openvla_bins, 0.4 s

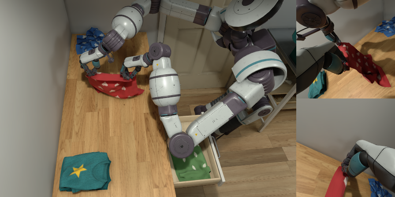R -317 -140 1292, -17 60 78, -99 -10 -14, 0, tips 21 42 152, 29 54 152, 7 56 152. L -94 -125 1295, -17 60 78, 98 18 8, 0, tips 20 -55 152, 28 -72 155, 6 -70 152. Base. Camera 2019, 5 -61 -79

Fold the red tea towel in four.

128 128 128 128 127 128 0 128 128 128 128 128 128 128 128 128 128 128 128 128 128 128 0 128 128 128 128 128 128 128 128 128 128 128 128
